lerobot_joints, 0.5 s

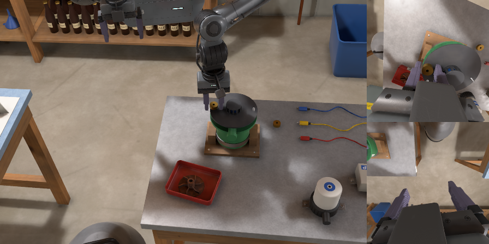R joints 140 33 -91 128 -84 50 -172, 299 -112 1158, 0 0 -100, 0 -100 0, 94. L joints 120 30 -115 112 -72 21 -15, 448 141 971, 0 0 -100, 8 100 0, 34. Torso joints 579. Base. Camera 1409 34 1973, -67 1 -74, 8 100 -6
{"right_j1.pos": 140.5, "right_j2.pos": 33.0, "right_j3.pos": -90.8, "right_j4.pos": 127.8, "right_j5.pos": -83.6, "right_j6.pos": 49.6, "right_j7.pos": -172.4, "right_grip.pos": 100, "left_j1.pos": 120.3, "left_j2.pos": 29.6, "left_j3.pos": -115.3, "left_j4.pos": 111.7, "left_j5.pos": -71.7, "left_j6.pos": 20.9, "left_j7.pos": -14.8, "left_grip.pos": 36, "t1.pos": 578.7, "forward.pos": 0.0, "left.pos": 0.0, "turn_left.pos": 0.0}

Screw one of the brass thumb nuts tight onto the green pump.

{"right_j1.pos": 140.4, "right_j2.pos": 33.0, "right_j3.pos": -90.9, "right_j4.pos": 127.8, "right_j5.pos": -83.6, "right_j6.pos": 49.5, "right_j7.pos": -172.3, "right_grip.pos": 100, "left_j1.pos": 120.5, "left_j2.pos": 29.7, "left_j3.pos": -115.7, "left_j4.pos": 111.9, "left_j5.pos": -71.1, "left_j6.pos": 20.9, "left_j7.pos": 50.6, "left_grip.pos": 36, "t1.pos": 579.2, "forward.pos": 0.0, "left.pos": 0.1, "turn_left.pos": 0.0}
